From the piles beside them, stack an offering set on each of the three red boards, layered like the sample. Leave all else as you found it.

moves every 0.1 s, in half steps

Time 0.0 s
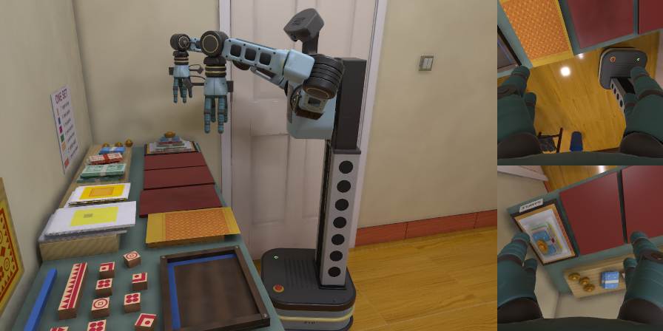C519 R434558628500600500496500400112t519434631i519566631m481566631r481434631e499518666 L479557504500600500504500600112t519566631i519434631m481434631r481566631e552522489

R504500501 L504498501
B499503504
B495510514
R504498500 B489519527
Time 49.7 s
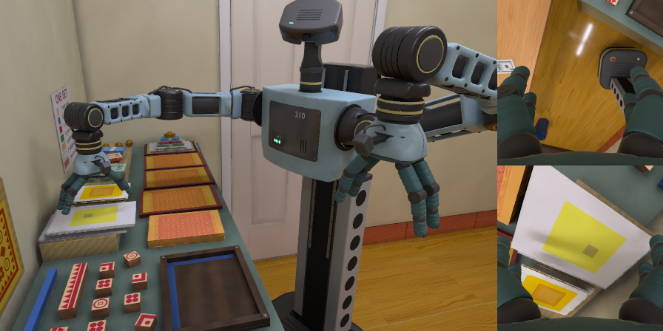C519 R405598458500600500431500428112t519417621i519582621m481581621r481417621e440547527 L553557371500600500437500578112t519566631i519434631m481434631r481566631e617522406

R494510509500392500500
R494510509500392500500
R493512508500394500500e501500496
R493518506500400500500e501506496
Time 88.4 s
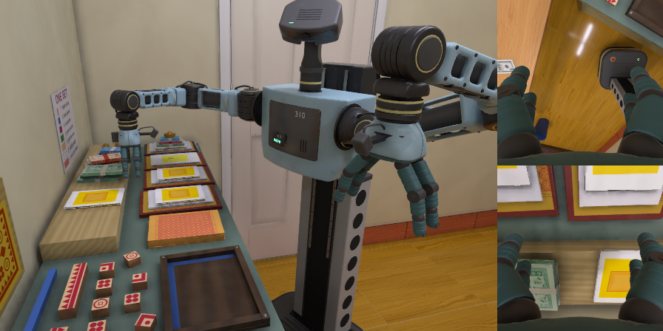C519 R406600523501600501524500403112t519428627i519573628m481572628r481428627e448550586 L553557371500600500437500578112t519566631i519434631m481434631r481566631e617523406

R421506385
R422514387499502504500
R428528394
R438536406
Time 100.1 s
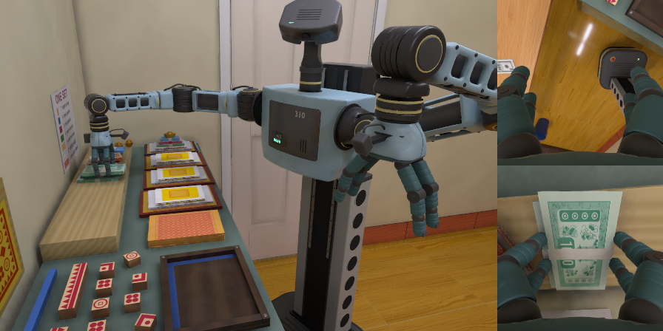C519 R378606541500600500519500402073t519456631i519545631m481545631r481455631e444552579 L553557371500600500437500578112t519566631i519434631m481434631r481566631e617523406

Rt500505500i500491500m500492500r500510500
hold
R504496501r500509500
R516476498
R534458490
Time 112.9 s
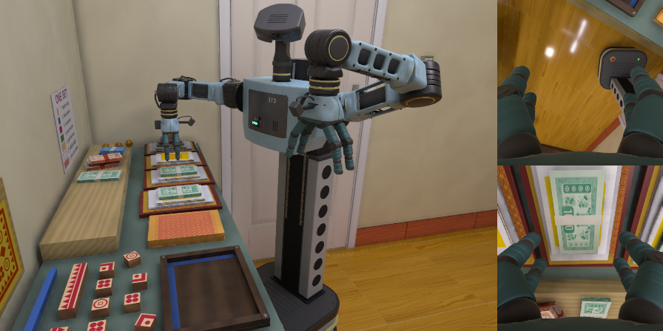C519 R430598565500600500525500403089t519447631i519553631m481553631r481447631e432551642 L539557428500600500436500577112t519566631i519434631m481434631r481566631e603522464

R389472454500504500500
R381488448
R378496449499504502500
R378498449499504502500
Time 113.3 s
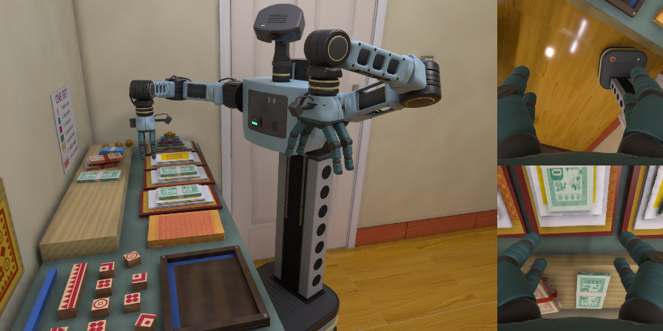C519 R410596556501600500523500403089t519447631i519553631m481553631r481447631e426550632 L539557427500600500436500577112t519566631i519434631m481434631r481566631e603523464

R378500449499506502500
R377502447
R377504447499504504500e481496408
R378508449499504504500e484494401
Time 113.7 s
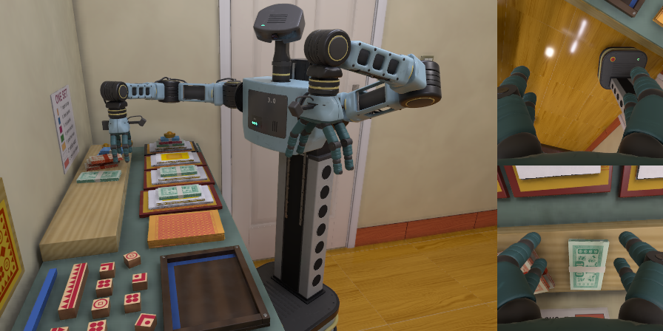C519 R392596548502600500521500402089t519447631i519553631m481553631r481447631e422550618 L539557427500600500436500577112t519566631i519434631m481434631r481566631e603523464

R384514452e489496397
R397518457e496500397
R429516472500502504500e500502425
Re502500458
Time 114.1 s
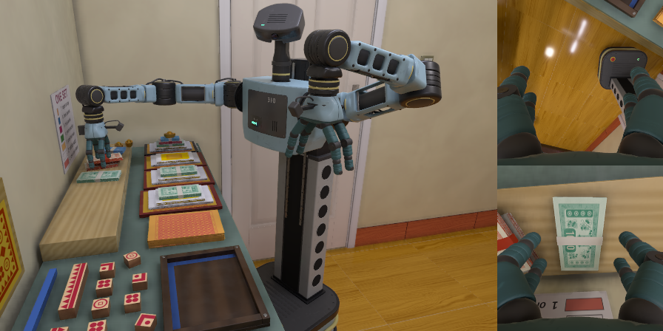C519 R374599540502600500520500402089t519447631i519553631m481553631r481447631e421550601 L539557427500600500436500577112t519566631i519434631m481434631r481566631e603523464

hold
R497500501
hold
hold
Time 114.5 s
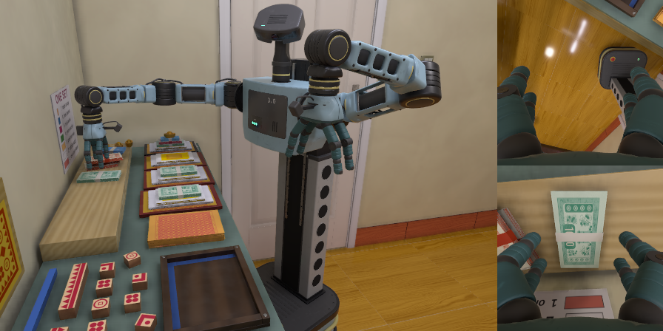C519 R373599540500600500519500402089t519447631i519553631m481553631r481447631e421550600 L539557428500600500436500577112t519566631i519434631m481434631r481566631e603523464

R499520502
R500542504
R500556504
R500556504
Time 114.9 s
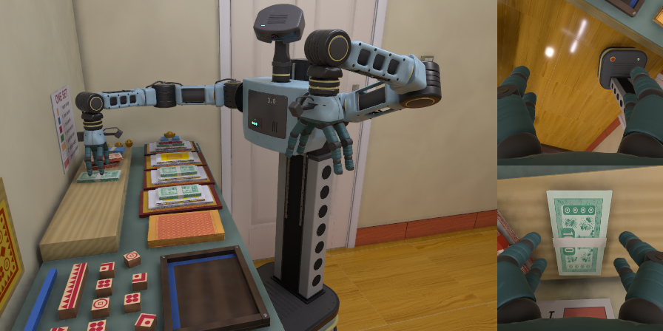C519 R373605540500600500519500402089t519447631i519553631m481553631r481447631e421552600 L539557427500600500436500577112t519566631i519434631m481434631r481566631e603523464

R501548503
R501538503
R501524503
hold
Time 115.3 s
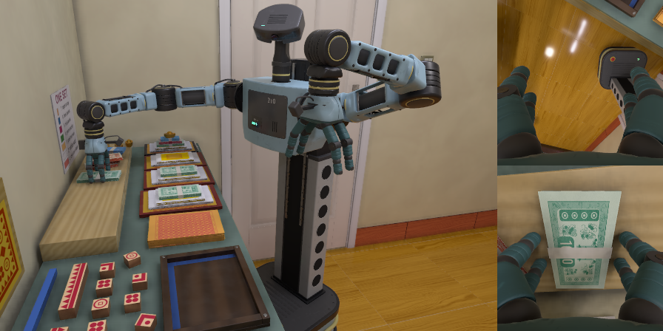C519 R373612540500600500519500402089t519447631i519553631m481553631r481447631e421555600 L539557427500600500436500577112t519566631i519434631m481434631r481566631e603523464

hold
hold
hold
Rt500512500i500488500m500489500r500511500
R500500500
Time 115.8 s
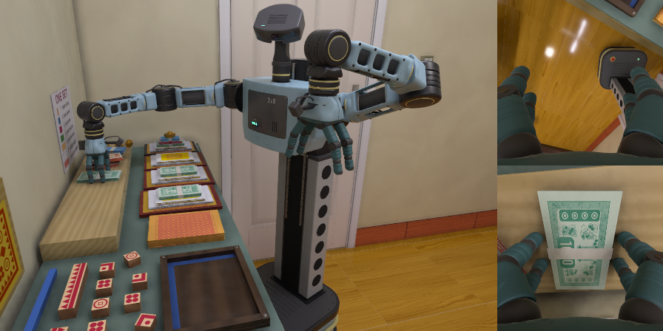C519 R373612540500600500519500402079t519453631i519548631m481548631r481452631e421555600 L539557427500600500436500577112t519566631i519434631m481434631r481566631e603523464

Rt500501500i500499500m500499500r500501500
Rt500502500i500494500m500494500r500506500
Rt500504500i500492500m500492500r500508500
R501494503t500506500i500491500m500491500r500509500
R501466503t500505500i500492500r500508500
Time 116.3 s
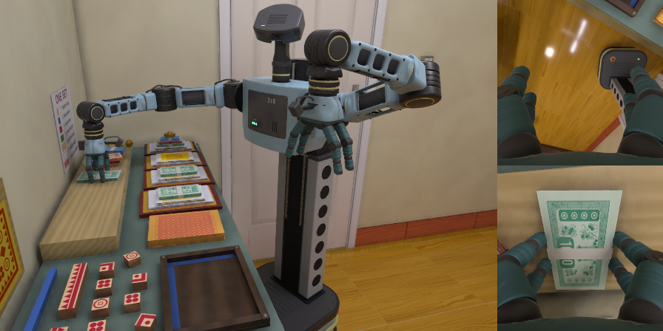C519 R373612540500600500519500402072t519456631i519544631m481544631r481455631e421555600 L539557427500600500436500577112t519566631i519434631m481434631r481566631e603523464

R503438508r500508500
R519422527
R539424554e499472573
R559448584i500492500e508482611
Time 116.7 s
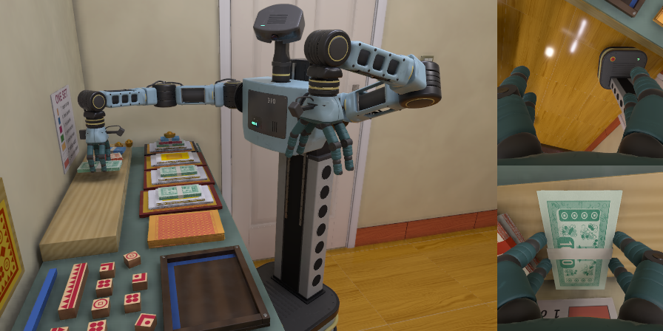C519 R374603542500600500519500402072t519456631i519544631m481544631r481456631e421551605 L539557427500600500436500577112t519566631i519434631m481434631r481566631e603523464

R572472606498498499500e518492632
R580492618e531500639
R583498621501496498500e543502635
R585500622e554500629
